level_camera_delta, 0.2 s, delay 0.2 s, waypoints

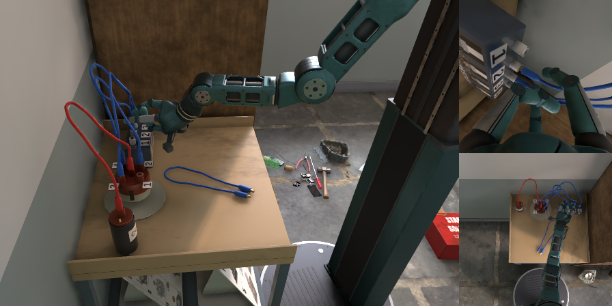R -232 574 864, -93 29 23, -28 -96 7, 32, tips 0 30 107, 19 11 157, -18 11 153. Base. Camera 705, 3 62 79, 100 -5 0

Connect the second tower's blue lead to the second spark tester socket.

R499497498500500501499t500500499i500500496m500500500 B500500500
